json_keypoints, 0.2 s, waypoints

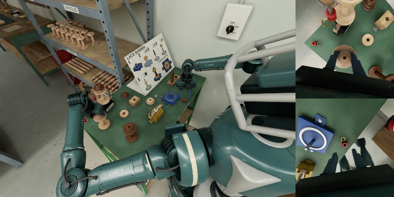R 457 6 58, -25 2 -97, -9 -100 0, 42. L 396 537 113, 33 -11 -94, -30 -95 0, 39. Base. Camera -86 329 711, 66 -10 -74, -19 -98 -4
{"right": {"points": [487.5, 3.5, 174.4, 460.0, 37.1, 58.3, 454.1, -24.9, 58.5]}, "left": {"points": [355.9, 549.9, 225.8, 386.8, 509.1, 113.4, 404.4, 565.1, 113.2]}, "base": [0.0, 0.0, 0.000]}

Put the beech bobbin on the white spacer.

{"left": {"points": [355.8, 548.0, 239.3, 388.2, 512.0, 126.9, 402.8, 558.6, 126.7]}, "base": [0.0, -0.1, 0.000]}
